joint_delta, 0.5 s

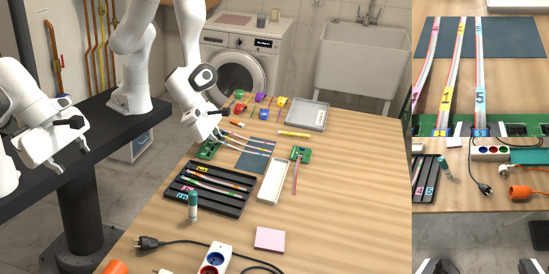R joints 54 -60 -71 164 -94 34 -132, 470 -360 208, 62 11 -78, 17 -99 0, 80. L joints -6 23 23 133 -117 26 -46, 576 194 35, 64 12 -76, 18 -98 0, 16. Camera 1141 -875 747, -43 75 -51, 86 52 4

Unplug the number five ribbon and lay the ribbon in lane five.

R501501500499500500501500 L498448497515564470442484
